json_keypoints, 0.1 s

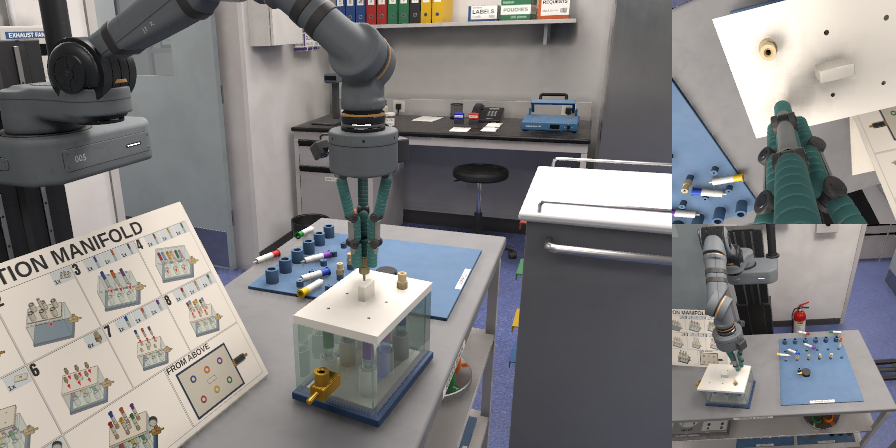R 662 26 176, -1 0 -100, 39 -92 0, 11. Base. Camera 967 -756 509, -39 87 -31, 92 40 -3
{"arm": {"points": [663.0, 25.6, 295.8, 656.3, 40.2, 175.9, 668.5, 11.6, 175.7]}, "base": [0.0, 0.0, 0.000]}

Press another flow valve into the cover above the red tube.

{"arm": {"points": [662.7, 26.4, 286.1, 658.6, 35.2, 166.0, 666.5, 16.6, 166.1]}}
